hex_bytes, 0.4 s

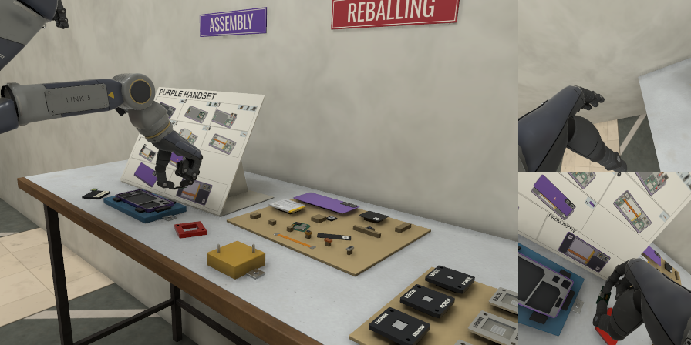R -172 265 861, -5 100 -4, 75 7 66, 7, tips 18 31 107, 19 60 109, 6 45 62, -10 43 56, -22 41 51. L -610 -111 1266, 0 100 0, -40 0 -92, 96, tips 15 12 123, 21 -106 124, 4 -106 125, -13 -107 122, -28 -104 102. Base. Camera 335, 0 25 97, 100 -1 0

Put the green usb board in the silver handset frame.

C706D282883E76C770FFF8008008008008008008008008008008008008008008007FC800801800800800000800800800800800800800800800800800800800800800800800800
